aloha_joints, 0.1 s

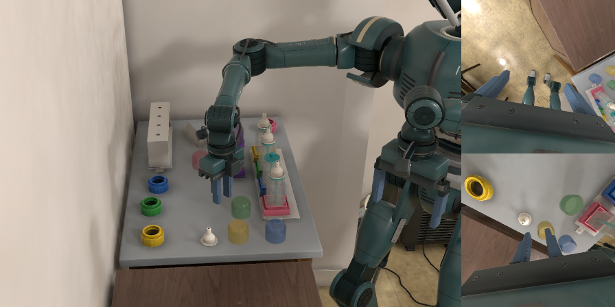R joints 84 51 -91 84 -93 84 -59, 519 -308 121, 0 0 -100, -100 -4 0, 28. L joints 103 34 -87 90 -79 100 -122, 486 144 291, 0 0 -100, 0 -100 0, 110. Torso joints 407. Base. Camera 1387 555 962, -62 -60 -51, -69 72 0
[1.790, 0.585, -1.511, 1.574, -1.386, 1.749, -2.130, 1.00, 1.473, 0.885, -1.594, 1.470, -1.623, 1.471, -1.024, 0.25, 0.407, 0.000, 0.000, 0.000]

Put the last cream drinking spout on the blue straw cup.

[1.790, 0.585, -1.511, 1.575, -1.386, 1.749, -2.129, 1.00, 1.412, 0.778, -1.602, 1.258, -1.643, 1.398, -1.126, 0.25, 0.407, 0.000, 0.000, 0.000]
